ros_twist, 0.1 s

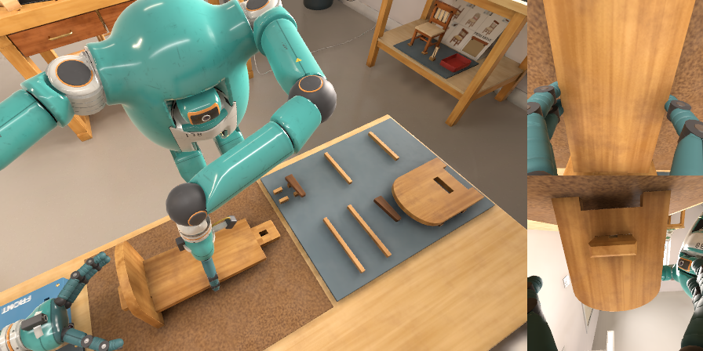R 478 -337 881, -1 99 -14, -100 -1 1, 126, tips 0 -92 135, 12 91 136, -12 90 136. L 477 -149 826, 1 -15 -99, 100 1 1, 114, tips 0 65 147, 12 -66 147, -12 -65 147. Base. Camera 742 -77 1445, -54 21 -81, 45 89 -8

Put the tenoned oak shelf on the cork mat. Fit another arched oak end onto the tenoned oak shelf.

right_twist: {linear: {x: 0.000, y: 0.000, z: 0.000}, angular: {x: 0.00, y: 0.00, z: 0.00}}
right_gripper: {position: 0.126}
right_thumb: {thumb_x: 0.000, thumb_y: 0.000, thumb_z: 0.000}
right_index: {index_x: 0.000, index_y: 0.000, index_z: 0.000}
right_middle: {middle_x: 0.000, middle_y: 0.000, middle_z: 0.000}
left_twist: {linear: {x: 0.000, y: 0.000, z: 0.000}, angular: {x: 0.00, y: 0.00, z: 0.00}}
left_gripper: {position: 0.099}
left_thumb: {thumb_x: 0.000, thumb_y: 0.145, thumb_z: 0.000}
left_index: {index_x: 0.000, index_y: -0.101, index_z: -0.005}
left_middle: {middle_x: 0.000, middle_y: -0.101, middle_z: -0.005}
cmd_vel: {linear: {x: 0.000, y: 0.000}, angular: {z: 0.00}}
